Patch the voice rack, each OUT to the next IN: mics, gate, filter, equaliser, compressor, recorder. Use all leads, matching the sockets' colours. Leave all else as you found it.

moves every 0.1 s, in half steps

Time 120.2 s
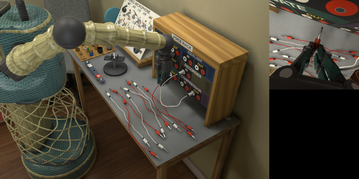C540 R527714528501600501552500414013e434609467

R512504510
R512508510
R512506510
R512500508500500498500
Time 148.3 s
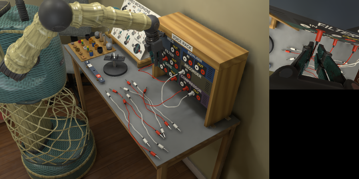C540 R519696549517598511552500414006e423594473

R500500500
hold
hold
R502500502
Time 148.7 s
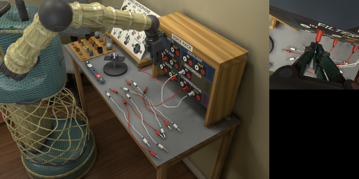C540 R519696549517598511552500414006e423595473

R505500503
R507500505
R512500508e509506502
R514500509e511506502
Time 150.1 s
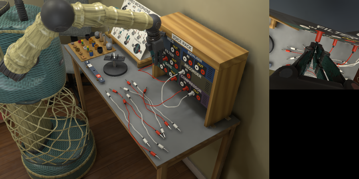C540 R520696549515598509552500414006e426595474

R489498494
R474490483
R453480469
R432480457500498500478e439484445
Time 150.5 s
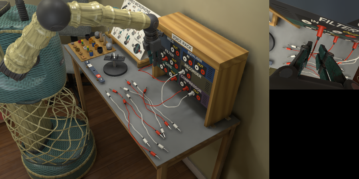C540 R515694546515598509552500414022e421593471

R411482447498488502500e429492425
R395492440497474507500e427502417
R389516448495462507500e438514421
R392542462493456508500e455526430
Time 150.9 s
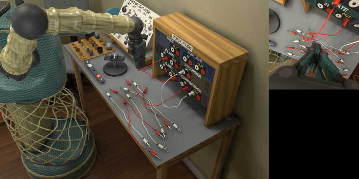C540 R494693535511599510566500425000e405593454

R404568471492454510500e478532445
R419588476490452510500e502536461
R449608482490452508500e533542481
R480622492491454506500e561546499
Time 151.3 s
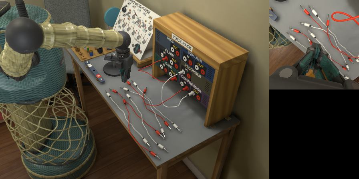C540 R477712529503600506588500452000e405601445

R514622507493464506500e585546523
R541610522495474503500e595546543
R566578539496486501500e591540554
R578546549500496498528e582534560
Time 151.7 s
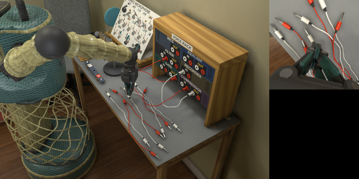C540 R485735533500600502596501471000e424611453

R578520549e565524554
R570506542e550520545
R551500530
R533498520
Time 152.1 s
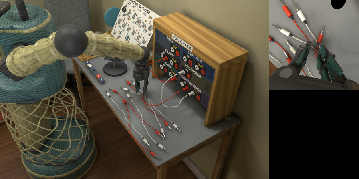C540 R499738542500600502596501471028e436615463

R517496511
hold
hold
hold
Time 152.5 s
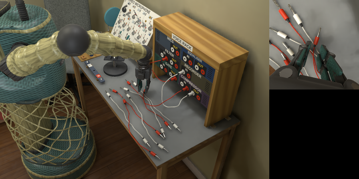C540 R501738543501600502596500471028e437615464

R500512500
R500526500498502500500
R500536502
R500534502500500500500
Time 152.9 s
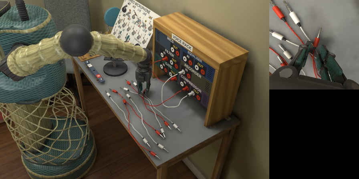C540 R501743544500600501595500470028e439617466

R500526500e510518498
R500516500
R500508500
hold
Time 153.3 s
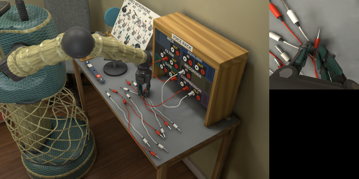C540 R501746544500600502595500470028e440619466

hold
R500500500494500501500
R500496502488500502494
R503496503488500502500
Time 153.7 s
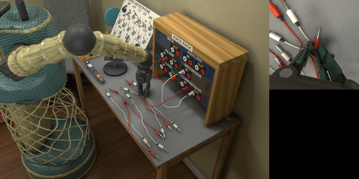C540 R502745544499600496596500470022e441618469

R502498502492500502500
R500502500
R498506500
R500506502
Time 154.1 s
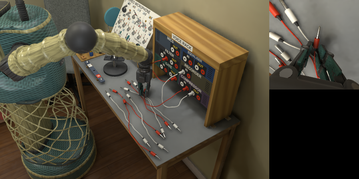C540 R502746544498600494595500470022e442617472

R500506500
hold
hold
hold
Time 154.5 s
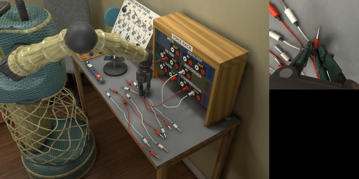C540 R502746544498600494595500470022e443617472

R498504500500500500478
hold
R500504500
hold
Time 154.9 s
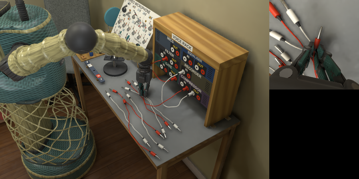C540 R502746544498600495595500470014e443617472

R500502500
R500492500
R496480499
R472462485e471476478
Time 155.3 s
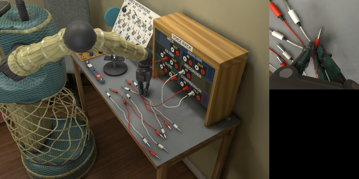C540 R501743543498600494595500470014e442616471

R444450469e448466456
R421454447e430462439
R412462431e420466429
R432452418498504502500e412472421
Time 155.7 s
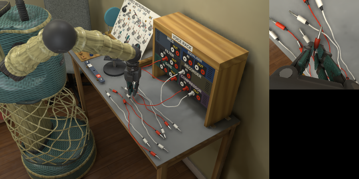C540 R486735533499600495595500470014e427608459

R463434410498508500500e408478421
R495422407500512502500
R518418410500516502500
R533414413498520500500
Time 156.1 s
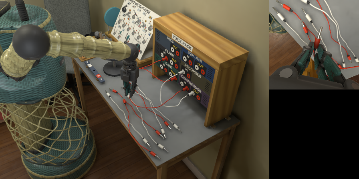C540 R484717511498600496592500460014e408605443

R538412416498522500500e446492468
R538412418500522500500e453498471
R538412416500522500500e459494478
R540410420500522500500e467490487
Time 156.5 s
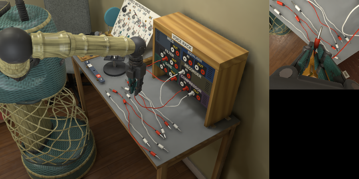C540 R491700495497600497585501448014e397603437

R544408425498522500500e477488497
R549406432498522498500e487486507
R551406440500522498500e497484513
R556402447500524498500e509482523
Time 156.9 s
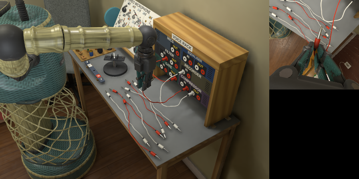C540 R502678479497600498574501433014e394601437

R560400457500524500500e521480532
R571404469498522500500e538480543
R584416480498522498500e556486552
R598452502500522498500
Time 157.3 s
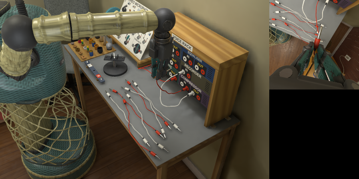C540 R516660473497600498563501422014e401597445

R611494522500520498500
R609536540498516498500
R599562551498512498500
R582568550e581542546
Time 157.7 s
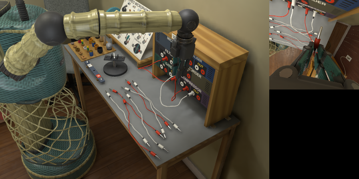C540 R540666481496600498552501415014e422601460

R569560545499504496500
R547544531
R527526521
R510510510
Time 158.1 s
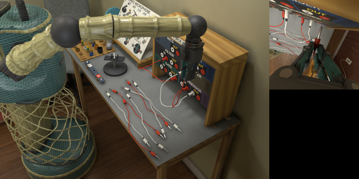C540 R549674487498600498551500414014e432607467

R503504503
hold
hold
R504500507500502502500
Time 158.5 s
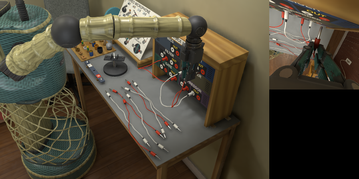C540 R549674487498600498551500414014e433608467

R508498510
R512500510500502500500
R512500510500502500500
R510504510
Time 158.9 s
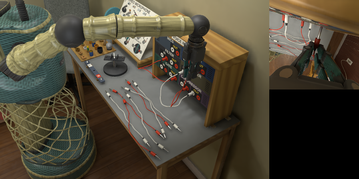C540 R552674489497600499550500413014e435609469

R512508510
R514504509
R512498508
R508498509
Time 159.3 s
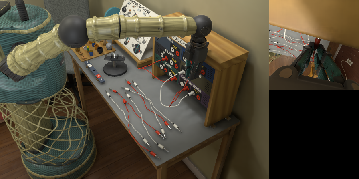C540 R554675490497600499550500413014e438610472

hold
R498498502
hold
hold
R503500503506500489500
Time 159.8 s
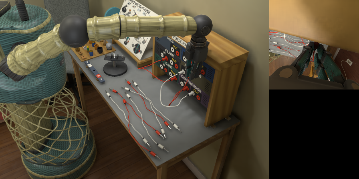C540 R555675490497600499549500413014e438611472

R506502507512500477500
R508502507518500470500
R512502508520500467500
R519502512515500472500
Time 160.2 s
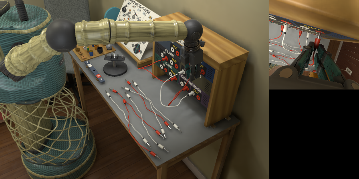C540 R555676491515598509550500413014e430609462

R524502517510500479500
R522500516e499512486
R524500517505500493500
R524502517
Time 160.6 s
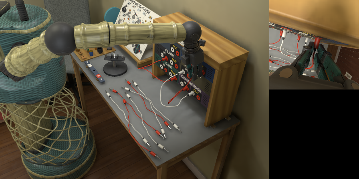C540 R559676493523596513550500413014e429610459

R520500516
R517500513
hold
R510500510
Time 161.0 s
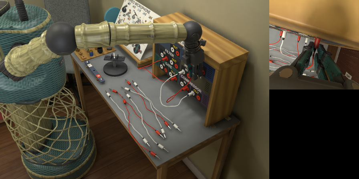C540 R559676493523596513550500413014e430611459

R504500507
R504500507
R503500505
hold
hold
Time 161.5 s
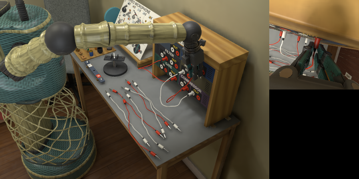C540 R559676493524596513550499413014e429610459

R503500505502500500510
R500500502500500500508
R491498498
R477492488500500500500
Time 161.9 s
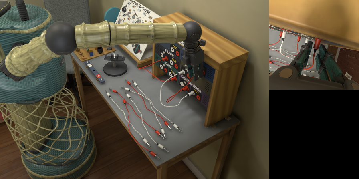C540 R559676493524596513550499413022e428610458

R451482470
R429474456500498500478
R410464443500492502500e417482434
R398460436498482502500e409492427
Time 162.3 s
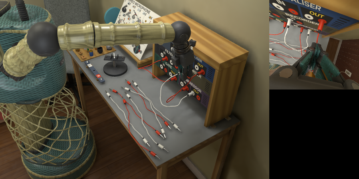C540 R547672486524596513551499414000e415606448

R394460433497472505500e407500426
R391464437495462507500e412508431
R388482462493454508500e420512439
R389508495491448508500e430518447
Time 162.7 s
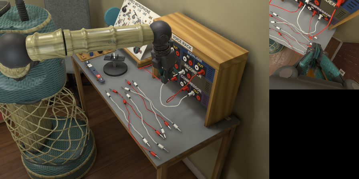C540 R521665472517597516572499431000e395607432

R405536536491448506500
R427558569491448506500
R444568585491448506500
R450572592491448504500e521510502
